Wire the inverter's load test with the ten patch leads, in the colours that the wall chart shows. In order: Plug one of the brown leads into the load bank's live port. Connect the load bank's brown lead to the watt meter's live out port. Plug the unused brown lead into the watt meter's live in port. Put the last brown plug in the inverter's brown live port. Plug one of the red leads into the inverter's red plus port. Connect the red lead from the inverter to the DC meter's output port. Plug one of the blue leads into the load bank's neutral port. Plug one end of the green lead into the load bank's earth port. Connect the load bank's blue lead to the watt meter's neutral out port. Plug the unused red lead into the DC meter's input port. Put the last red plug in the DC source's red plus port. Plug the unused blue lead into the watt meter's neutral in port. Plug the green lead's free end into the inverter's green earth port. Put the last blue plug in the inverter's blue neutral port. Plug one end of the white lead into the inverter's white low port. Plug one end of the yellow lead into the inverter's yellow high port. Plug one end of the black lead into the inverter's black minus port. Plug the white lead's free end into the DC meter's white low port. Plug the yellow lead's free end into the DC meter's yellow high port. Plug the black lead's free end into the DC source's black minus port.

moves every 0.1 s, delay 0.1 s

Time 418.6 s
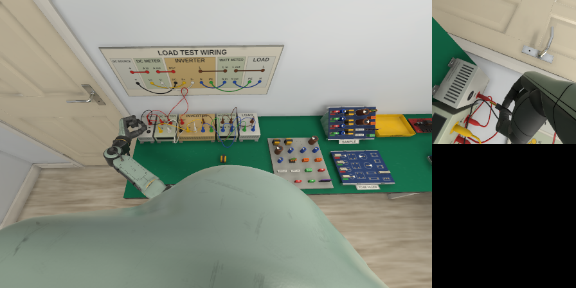C562 R404688385560532574422499563000t522544628i525567630m508554576r487552567e464653275 E515561

Rt503509496i502492495
Rm500501500r499500500
Rm500500501r500500501
hold
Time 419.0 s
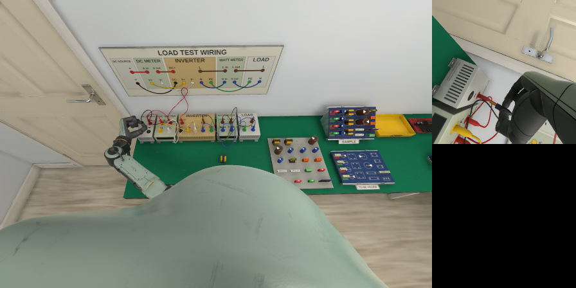C562 R405688385559532574422499563000t523544628i525567631m508555574r486552566e464653275 E515561

hold
R500505499
R500511500
R500512500
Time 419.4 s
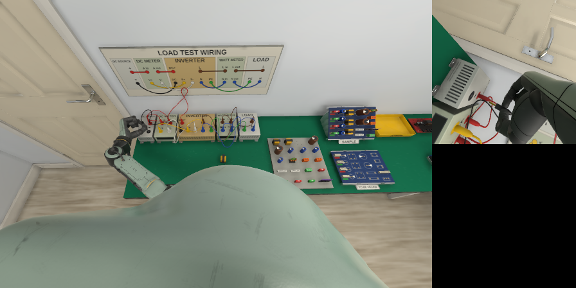C562 R405690385559532574422499563000t523544628i525567631m508555575r486552567e464652275 E515561

R500511500
R500507500
hold
hold
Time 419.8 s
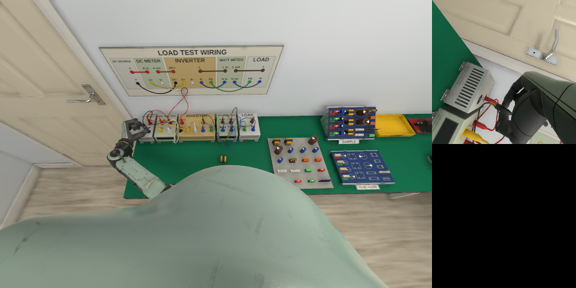C562 R405693385559532574422499563000t523544628i525567631m508555575r486552567e463652275 E515561

hold
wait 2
R500506500502500495500
R500511501504500492500
R499511501503500494500
